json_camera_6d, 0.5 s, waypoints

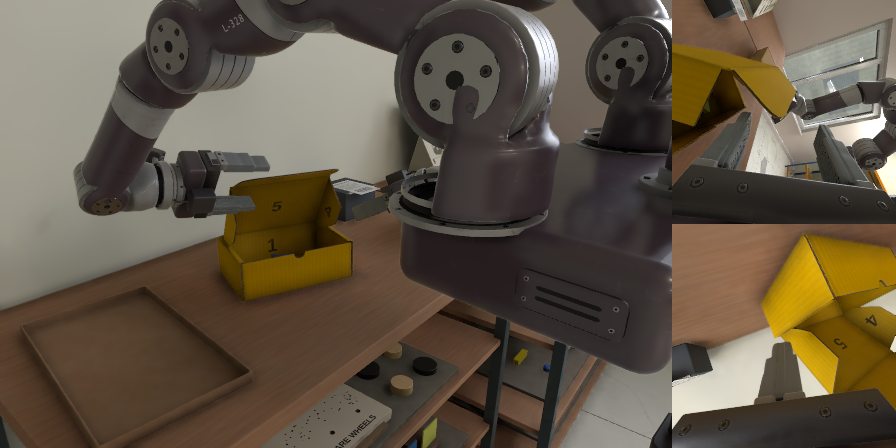R 48 -23 1001, -83 32 45, -45 8 -89, 0. L -134 -64 814, 81 -6 58, 38 -71 -60, 74. Base. Camera 428, 0 -94 -34
{"right": {"position": [0.048, -0.023, 1.001], "rotation": [0.319, 0.945, -0.075, -0.452, 0.082, -0.888], "gripper": 0.000}, "left": {"position": [-0.134, -0.064, 0.814], "rotation": [-0.447, -0.703, 0.554, 0.375, -0.709, -0.597], "gripper": 0.074}, "base": [0.000, 0.000, 0.000]}

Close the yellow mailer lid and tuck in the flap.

{"right": {"position": [0.048, -0.023, 1.001], "rotation": [0.319, 0.945, -0.075, -0.451, 0.082, -0.889], "gripper": 0.000}, "left": {"position": [-0.144, -0.060, 0.828], "rotation": [-0.592, -0.260, 0.763, 0.049, -0.956, -0.288], "gripper": 0.054}, "base": [0.000, 0.000, 0.000]}
